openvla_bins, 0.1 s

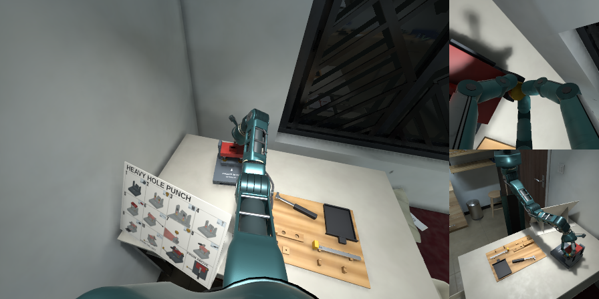R 114 -39 863, 28 24 93, 96 -13 -26, 13, tips 0 -19 152, 5 3 146, -17 10 152. Base. Head 34 46. Camera 742, 0 -70 -71

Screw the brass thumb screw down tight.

128 128 128 128 146 147 0 128 128 128 128 128 128 128 128 128 128 128 128 128 128
